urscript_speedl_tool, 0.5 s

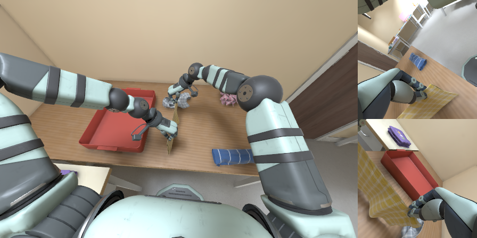R -24 478 450, 0 100 0, -100 0 7, 0, tips 14 32 106, 20 42 105, 6 41 107, -8 36 47. L -39 477 234, 0 100 0, -100 0 8, 0, tips 12 -31 106, 22 -39 105, 7 -43 106, -8 -36 47. Base. Head 5 55. Camera 639, 0 82 57, 100 0 0

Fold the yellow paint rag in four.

speedl(in_tool([-0.008, 0.001, 0.050, -0.10, -0.02, 0.00]), a=5) # right
rq_move(255) # right
set_thumb([0.000, 0.000, 0.000]) # right
set_index([0.000, 0.000, 0.000]) # right
set_middle([0.000, 0.000, 0.000]) # right
set_ring([0.000, 0.000, 0.000]) # right
speedl(in_tool([-0.006, -0.001, 0.054, -0.13, 0.00, 0.00]), a=5) # left
rq_move(255) # left
set_thumb([0.000, 0.000, 0.000]) # left
set_index([0.000, 0.000, 0.000]) # left
set_middle([0.000, 0.000, 0.000]) # left
set_ring([0.000, 0.000, 0.000]) # left
set_base([0.000, 0.000, 0.000])
set_head([0.00, 0.00])
